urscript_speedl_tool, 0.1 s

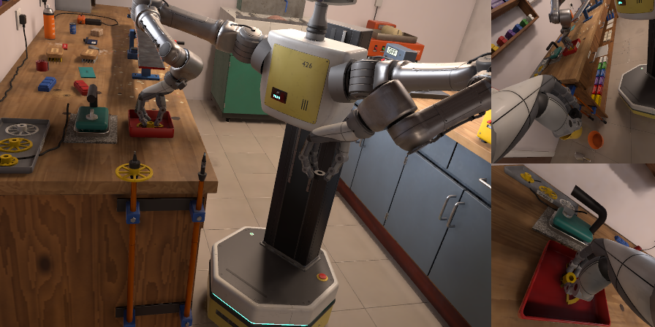R -239 563 1361, 0 100 0, -100 0 0, 19, tips 15 32 134, 25 67 135, 6 67 136, -11 62 131. L 237 438 890, 0 100 0, 83 0 -56, 18, tips 16 -34 134, 25 -67 135, 7 -69 136, -11 -63 131. Base. Camera 1450, 6 44 89, 99 -14 0

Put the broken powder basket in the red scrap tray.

speedl(in_tool([-0.002, -0.009, 0.002, 0.00, -0.01, 0.04]), a=5) # right
rq_move(205) # right
set_thumb([0.000, 0.000, 0.000]) # right
set_index([0.000, 0.000, 0.000]) # right
set_middle([0.000, 0.000, 0.000]) # right
set_ring([0.000, 0.000, 0.000]) # right
speedl(in_tool([0.000, 0.000, 0.000, 0.00, 0.00, 0.00]), a=5) # left
rq_move(248) # left
set_thumb([0.000, 0.000, 0.000]) # left
set_index([0.000, 0.000, 0.000]) # left
set_middle([0.000, 0.000, 0.000]) # left
set_ring([0.000, 0.000, 0.000]) # left
set_base([0.000, 0.000, 0.00])
